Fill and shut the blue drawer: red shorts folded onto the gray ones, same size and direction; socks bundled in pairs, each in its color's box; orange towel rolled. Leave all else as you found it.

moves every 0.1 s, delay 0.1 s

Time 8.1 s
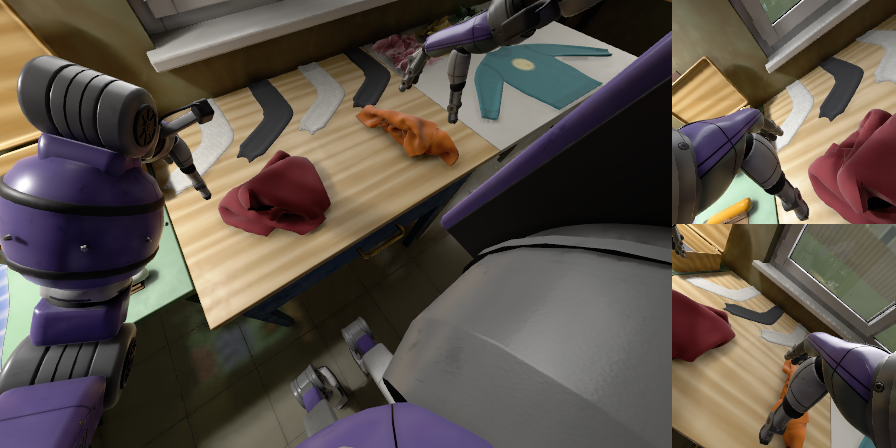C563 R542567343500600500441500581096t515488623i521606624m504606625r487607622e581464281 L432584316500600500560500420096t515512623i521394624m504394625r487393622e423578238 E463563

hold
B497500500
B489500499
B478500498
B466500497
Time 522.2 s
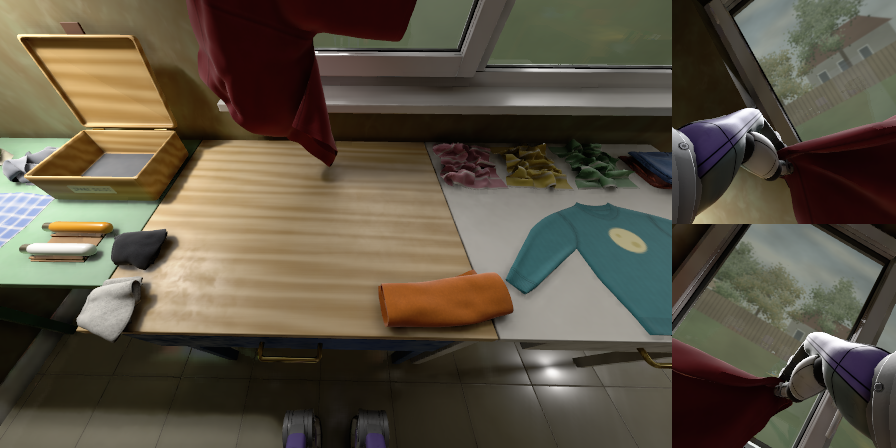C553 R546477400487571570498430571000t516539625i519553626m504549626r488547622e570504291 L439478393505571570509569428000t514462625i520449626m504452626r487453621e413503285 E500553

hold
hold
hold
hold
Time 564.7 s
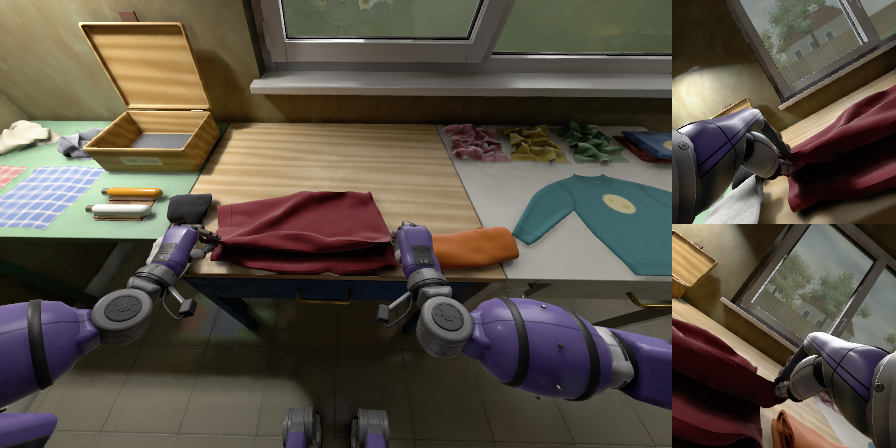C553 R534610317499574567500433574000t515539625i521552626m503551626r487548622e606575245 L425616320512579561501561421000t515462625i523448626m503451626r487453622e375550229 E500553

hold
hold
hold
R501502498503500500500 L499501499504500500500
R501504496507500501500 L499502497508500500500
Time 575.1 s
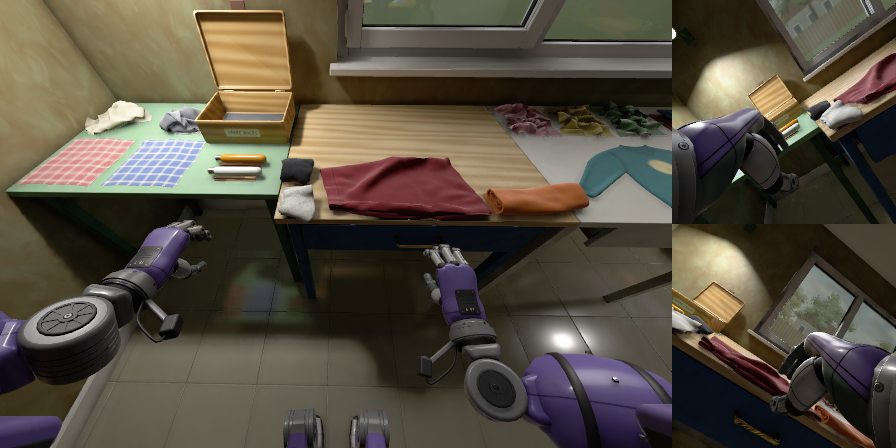C553 R551613301501566575501425566036t515521625i521573625m504572625r487573622e616566231 L431602304501588547499547412040t515480624i521425625m504426625r487425621e372535227 E500553

R520526520503500500500
R520528522503500500500
R518529523503500500500
R515529524503500500500
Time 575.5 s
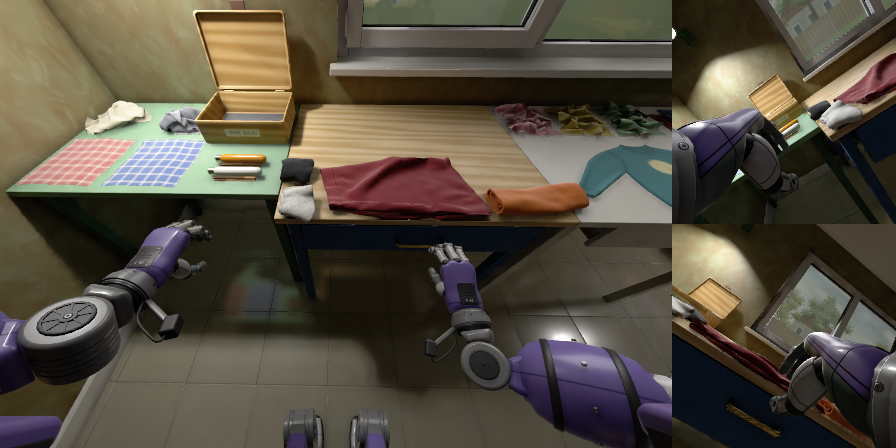C553 R559624310500563578501422563036t515521625i521573625m504572625r487573622e614568232 L431602304501588547499547412040t515480624i521425625m504426625r487425621e372535227 E500553

R512529525503500500500
R509529525503500500500e484519514
R506529525503500500500e481519516
R503528527
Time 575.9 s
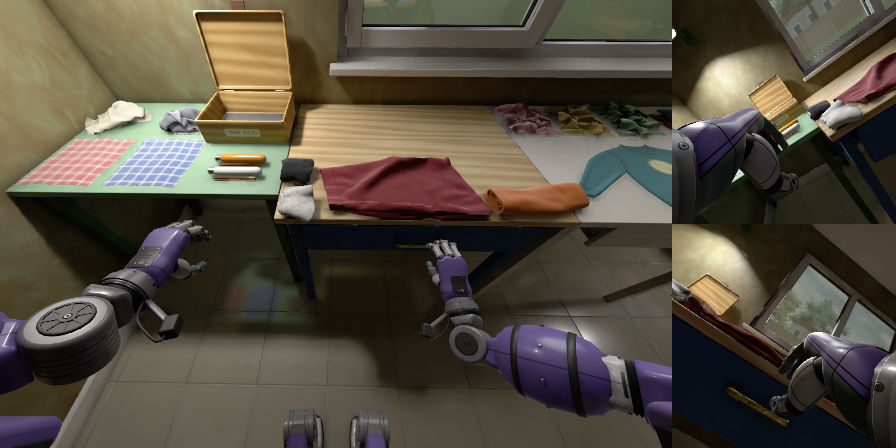C553 R564637321500558581501419558036t515521625i521573625m504572625r487573622e608575236 L431602304501588547499547412040t515480624i521425625m504426625r487425621e372534227 E500553

R501527527
R500522522
R500516516
R500508508500501499500
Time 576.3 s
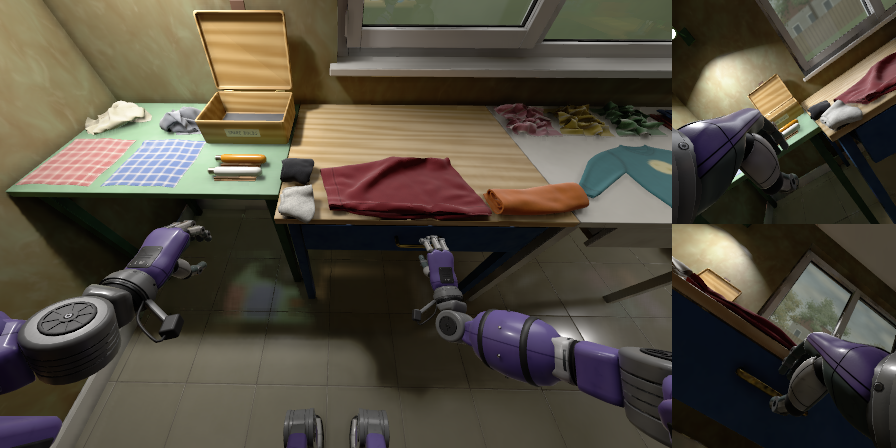C553 R565648331500557582501418557036t515521625i521573625m504572625r487573622e599583243 L431602304501588547499547412040t515480624i521425625m504426625r487425621e372535227 E500553

hold
R500500500500500500500
hold
hold
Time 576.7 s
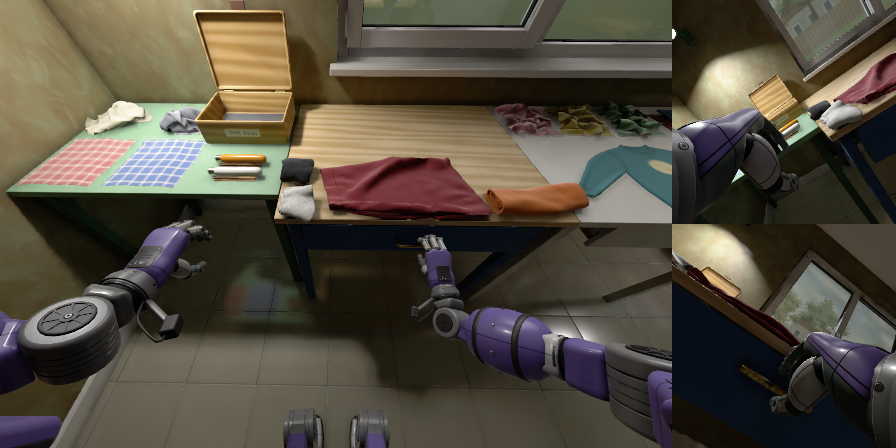C553 R565649333500557582500418557036t515521625i521573625m504572625r487573622e597585244 L431602304501588547499547412040t515480624i521425625m504426625r487425621e372535227 E500553

R500503504
R500506509
R500507511
R500507510
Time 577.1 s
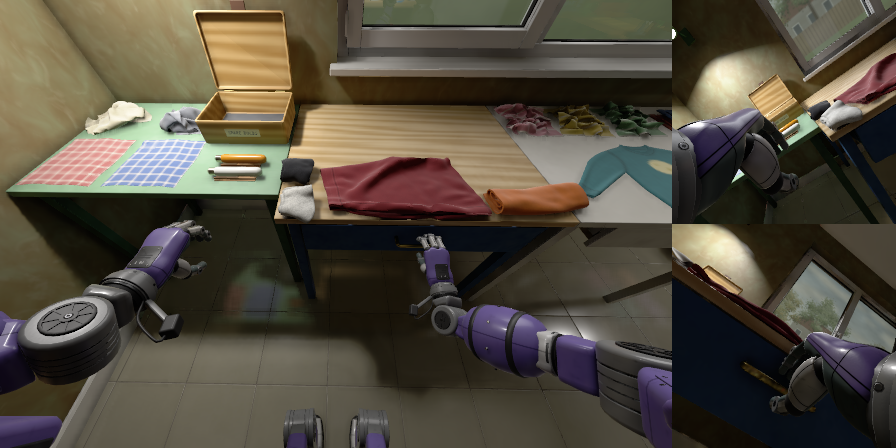C553 R565651335500557582500418557036t515521625i521573625m504572625r487573622e595586246 L431602304501588547499547412040t515480624i521425625m504426625r487425621e372535227 E500553

R500507509
R500506509
R500504506
hold
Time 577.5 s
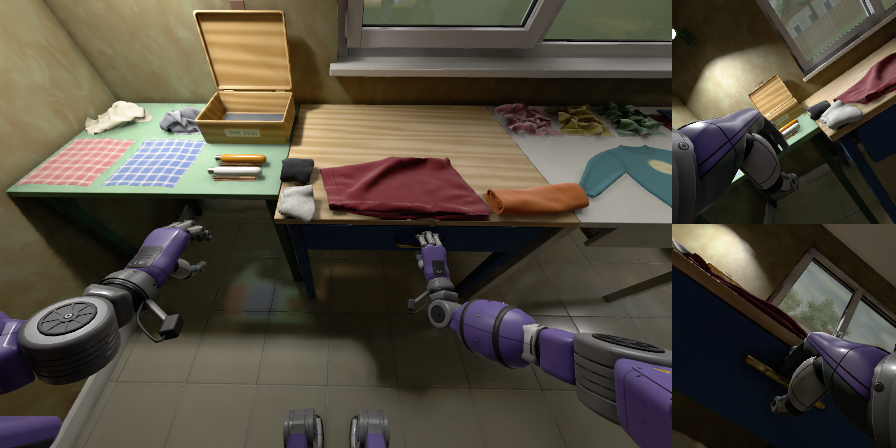C553 R565653339500557582500418557036t515521625i521573625m504572625r487573622e591588248 L431602304501588547499547412040t515480624i521425625m504426625r487425621e372535227 E500553

hold
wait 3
R500501500
hold
hold
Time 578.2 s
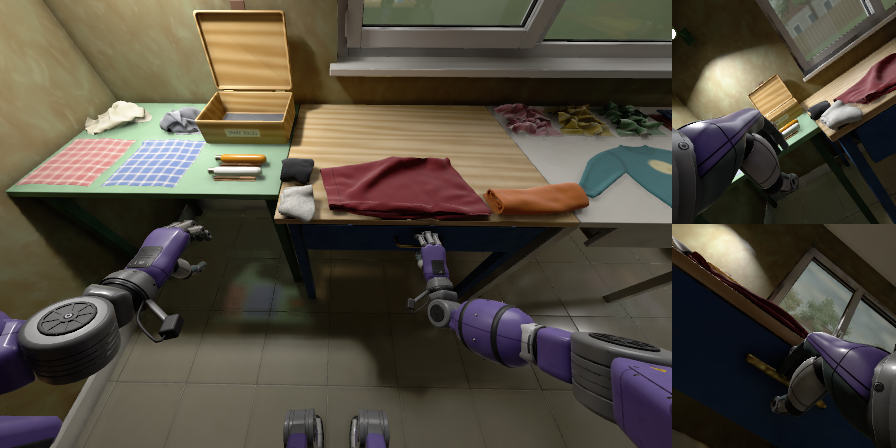C553 R565654339500557582500418557036t515521625i521573625m504572625r487573622e590588249 L431602304501588547499547412040t515480624i521425625m504426625r487425621e372535227 E500553

hold
Rt500506500i500495500m500495500r500494500
hold
Rt500506500i500495500m500495500r500494500
Rt500506500i500495500m500495500r500494500
Rt499505500i500495500m500495500r500494500
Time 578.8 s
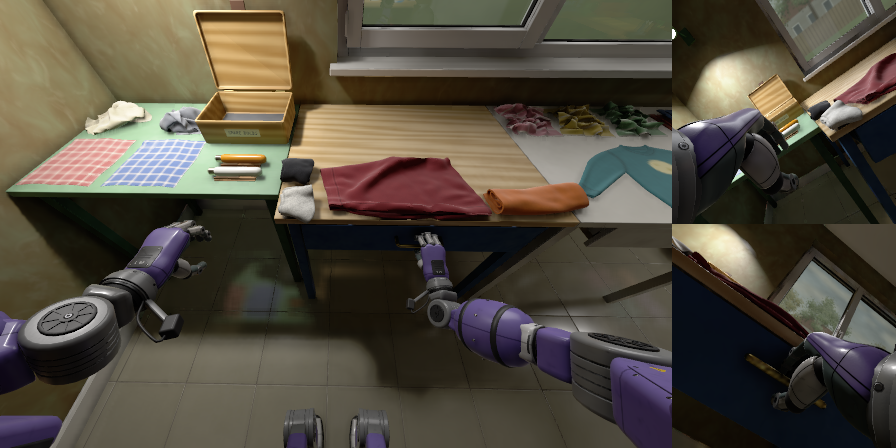C553 R565654339500557582500418557025t516527625i521568625m504567625r487566622e590588249 L431602304501588547499547412040t515480624i521425625m504426625r487425621e372535227 E500553

Rt499505500i500495500m500495500r500494500
Rt500506500i500495500m500495500r500494500
Rt500506500i500495500m500495500r500494500
Rt500506500i500495500m500495500r500494499
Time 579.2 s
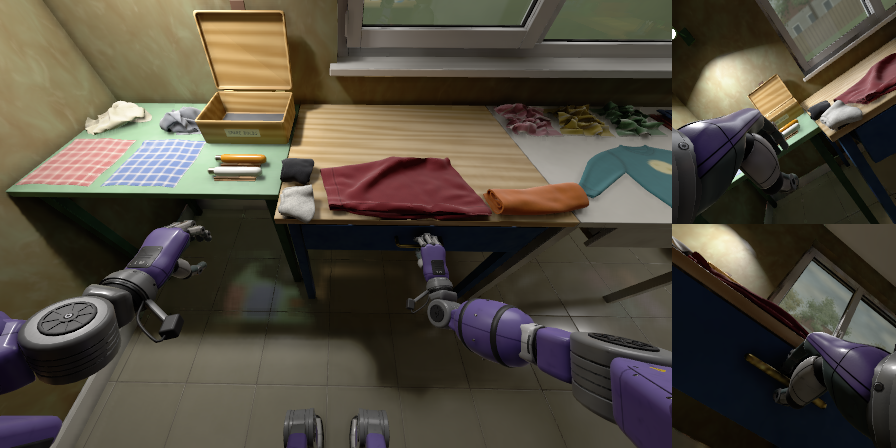C553 R565654339500557582500418557012t515534625i521561625m504561625r487559622e590588249 L431602304501588547499547412040t515480624i521425625m504426625r487425621e372535227 E500553

Rt500506500i500495500m500495500r500494499
Rt500506500i500494500m500495500
Ri500494500m500494500r501500500
R500500499t501507497i499497498m500499499r501498499
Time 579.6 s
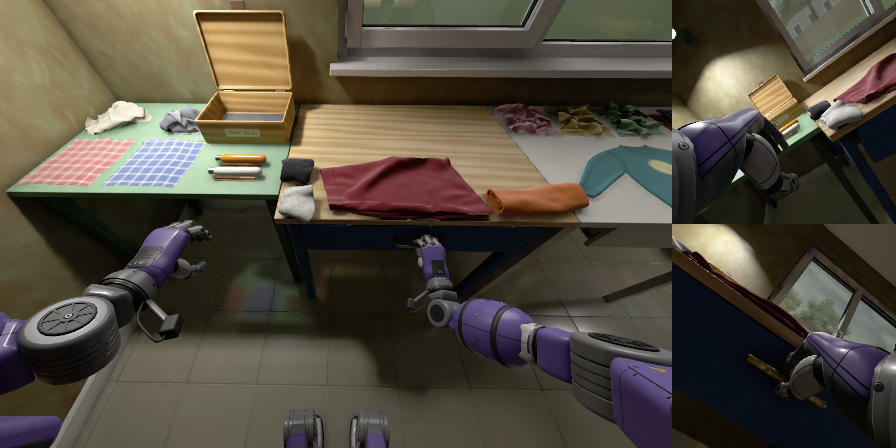C553 R565654339500557582500418557000t515540625i521555626m504555626r487553622e590588249 L431602304501588547499547412040t515480624i521425625m504426625r487425621e372535227 E500553

Rt502519492i499491495m500497497r501497499
Rt503529485i499485492m501495496r501496498
Rt504528485i499484493r501495498
Rm500495498
